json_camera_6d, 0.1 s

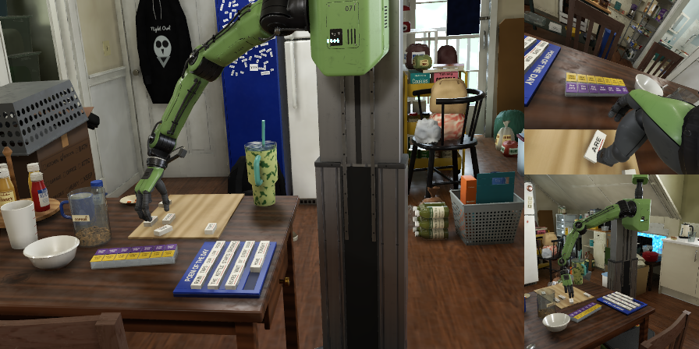R -325 116 1724, 20 94 27, -60 33 -73, 62, tips 15 8 125, 24 85 125, 6 85 126, -10 41 66. Base. Camera 653, -7 -96 -28
{"arm": {"position": [-0.325, 0.116, 1.724], "rotation": [0.778, 0.013, -0.628, -0.596, 0.331, -0.732], "gripper": 0.062, "thumb": [0.015, 0.008, 0.125], "index": [0.024, 0.085, 0.125], "middle": [0.006, 0.085, 0.126], "ring": [-0.010, 0.041, 0.066]}, "base": [0.000, 0.000, 0.000]}

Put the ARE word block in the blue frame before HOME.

{"arm": {"position": [-0.322, 0.125, 1.739], "rotation": [0.774, 0.056, -0.630, -0.611, 0.327, -0.721], "gripper": 0.062, "thumb": [0.015, 0.008, 0.125], "index": [0.024, 0.086, 0.125], "middle": [0.006, 0.086, 0.126], "ring": [-0.010, 0.041, 0.066]}, "base": [0.000, 0.000, 0.000]}
